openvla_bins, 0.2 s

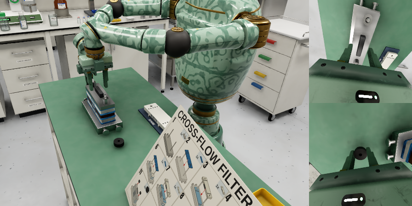R -303 -78 1179, -1 86 51, 49 45 -74, 34. L -215 -67 960, -2 86 51, 87 -23 43, 46. Base. Camera 591, 3 -85 -52

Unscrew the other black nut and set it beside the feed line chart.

128 138 134 128 128 128 56 128 137 133 128 128 128 107 128 128 128
